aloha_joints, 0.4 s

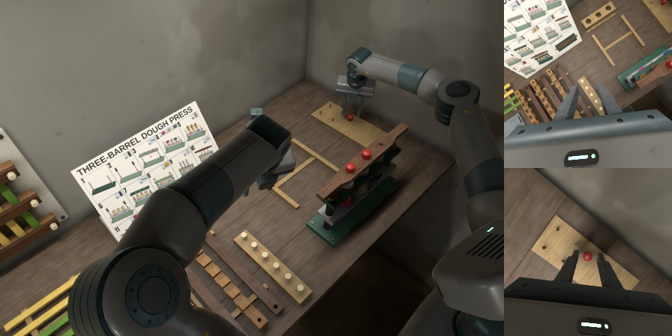R joints 100 50 -112 52 -86 77 61, 730 -629 47, 10 -17 -98, -86 -50 0, 46. L joints 143 20 -115 110 -61 61 53, 543 10 314, 34 -16 -93, -43 -90 0, 47. Torso joints 583. Base. Camera 113 351 997, 53 -41 -75, -66 -75 -6
[2.500, 0.356, -2.005, 1.925, -1.071, 1.059, 0.930, 0.36, 1.744, 0.877, -1.948, 0.906, -1.509, 1.347, 1.066, 0.36, 0.583, 0.000, 0.000, 0.000]

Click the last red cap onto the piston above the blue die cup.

[2.500, 0.357, -2.005, 1.925, -1.071, 1.059, 0.930, 0.36, 1.715, 0.876, -1.946, 0.903, -1.511, 1.319, 1.071, 0.36, 0.583, 0.000, 0.000, 0.000]
